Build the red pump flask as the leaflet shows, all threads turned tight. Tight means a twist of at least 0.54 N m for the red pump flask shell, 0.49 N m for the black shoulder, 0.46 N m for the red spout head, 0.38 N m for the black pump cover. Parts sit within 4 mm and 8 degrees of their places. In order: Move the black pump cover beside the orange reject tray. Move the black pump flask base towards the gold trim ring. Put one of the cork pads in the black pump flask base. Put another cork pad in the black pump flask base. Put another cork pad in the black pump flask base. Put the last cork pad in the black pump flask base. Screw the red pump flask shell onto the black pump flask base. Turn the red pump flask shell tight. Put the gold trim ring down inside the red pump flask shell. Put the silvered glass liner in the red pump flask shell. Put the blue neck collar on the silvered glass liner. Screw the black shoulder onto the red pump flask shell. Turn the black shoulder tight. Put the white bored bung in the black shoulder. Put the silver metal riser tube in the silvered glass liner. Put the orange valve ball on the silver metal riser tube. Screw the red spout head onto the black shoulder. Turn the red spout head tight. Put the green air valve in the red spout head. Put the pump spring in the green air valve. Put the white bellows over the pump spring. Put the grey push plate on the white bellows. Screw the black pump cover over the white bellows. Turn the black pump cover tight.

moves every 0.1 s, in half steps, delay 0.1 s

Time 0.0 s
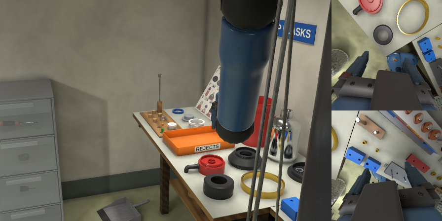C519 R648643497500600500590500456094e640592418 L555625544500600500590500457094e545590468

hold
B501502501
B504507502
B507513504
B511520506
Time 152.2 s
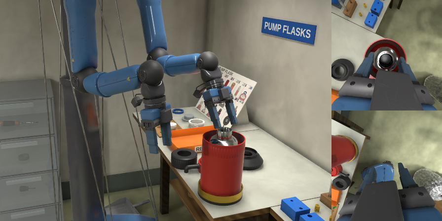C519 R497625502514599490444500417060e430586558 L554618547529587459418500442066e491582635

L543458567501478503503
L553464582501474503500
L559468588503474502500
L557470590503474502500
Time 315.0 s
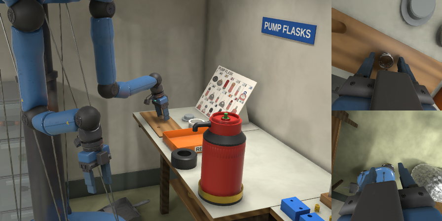C519 R449662506514599490444500417060e382623563 L496685731521597515557500418063e431623662

L498500499
L498500499500500500469
hold
hold
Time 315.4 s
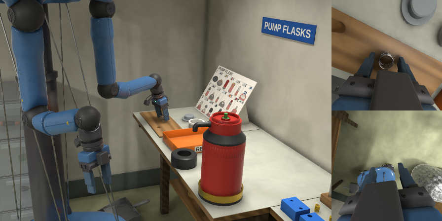C519 R449662506514599490444500417060e382623563 L495685731521597515557500418063e431623662

hold
hold
hold
hold
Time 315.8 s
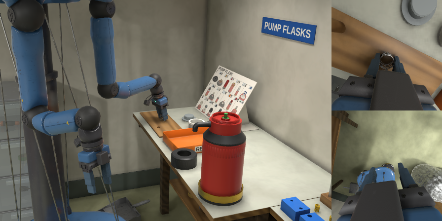C519 R449662506514599490444500417060e382623563 L495685731521597515557500418036e431623662

hold
L500500500500500500495
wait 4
L501474498
L506450490500502500500
L521438466500510496500
L536436442503518492500
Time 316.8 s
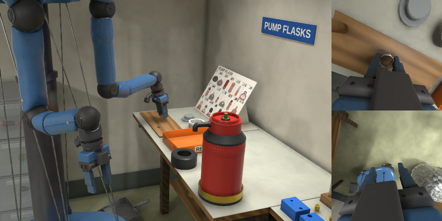C519 R449662506514599490444500417060e382623563 L497676728523596515555500416036e430623661

L542436427503520492500
L546436422501522491500
L546436422500522488500
L546436422502522489500
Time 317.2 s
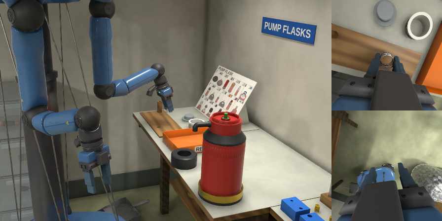C519 R449662506514599490444500417060e382623563 L507662712532594512541498409036e426623657

L547436421502522489500
L547434421502524489500
L547434421502524489500
L549434420502522489500
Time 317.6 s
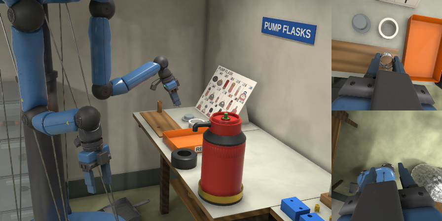C519 R449662506514599490444500417060e382623563 L516649696539592509526498403036e426623658

L549436420501522491500
L547436421501522491500
L547434421502522489500
L547434421502524489500
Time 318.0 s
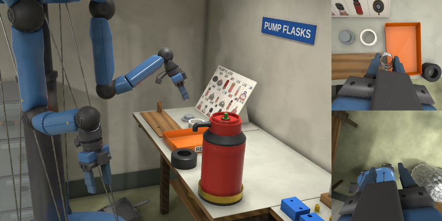C519 R449662506514599490444500417060e382623563 L528633677548588503508499400036e433623660

L547434421502524489500
L545434420502522489500
L545434420501522491500
L545436420501522491500
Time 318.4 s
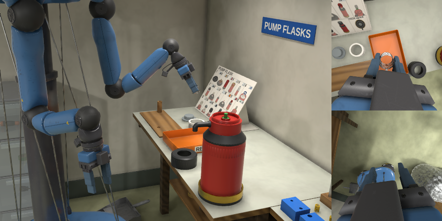C519 R449662506514599490444500417060e382623563 L536621661553585497493501400036e445621660

L545436420502522489500
L545434420502522489500
L538438415502524489500
L531444408502524489500
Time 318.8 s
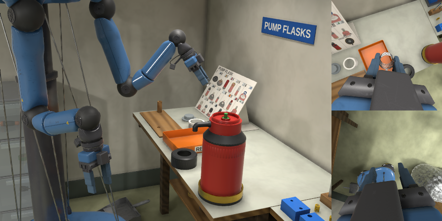C519 R449662506514599490444500417060e382623563 L546606643558581489476504403036e460617655

L517454400501524491500
L501466395500526496500
L487480391498526499500
L476490391497524501500
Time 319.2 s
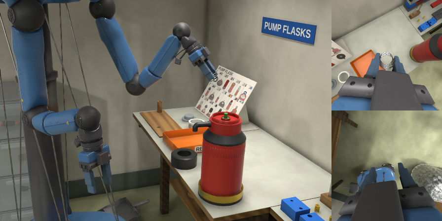C519 R449662506514599490444500417060e382623563 L548597618558578477457506410036e466614647

L471498391497524501500
L476502391499524502500
L484504389502522504500
L493508390506520509500
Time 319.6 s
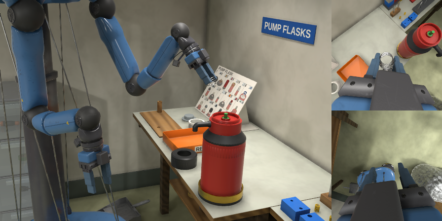C519 R449662506514599490444500417060e382623563 L544597597553579468443505418036e467612638

L505512393509516515500
L515514396513512520500
L520514399516512524500
L523516402516512524500
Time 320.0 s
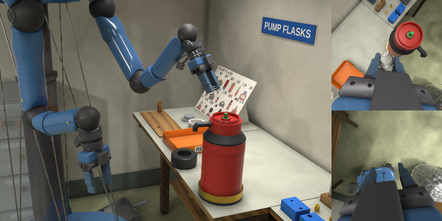C519 R449662506514599490444500417060e382623563 L545600573539587470434504425036e476601624

L526516401515510521500
L526514405515510518500
L520510423511508516500
L516508444509506512500
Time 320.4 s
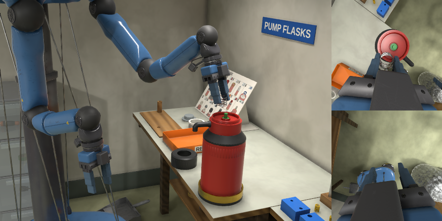C519 R449662506514599490444500417060e382623563 L551604552522595479427501432036e485583610

L511504471
L504498493501500503500
hold
hold
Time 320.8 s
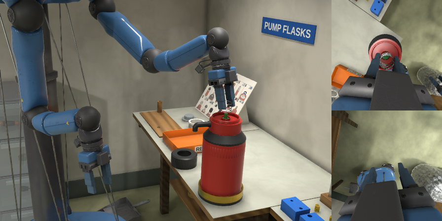C519 R449662506514599490444500417060e382623563 L552604546517597481426500433036e487578607

L501502503
hold
hold
L502502501
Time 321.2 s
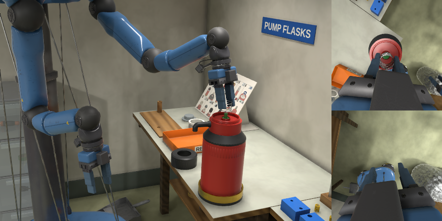C519 R449662506514599490444500417060e382623563 L552605546517597481426500433036e487578607

hold
hold
hold
hold
L497502501
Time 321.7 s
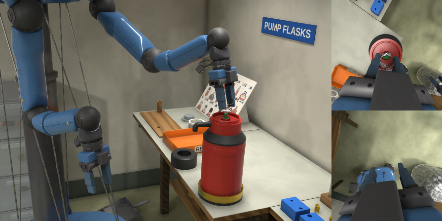C519 R449662506514599490444500417060e382623563 L553605546517597481426500433036e487578607

L497504501
L500508500
L500508500
L500508500
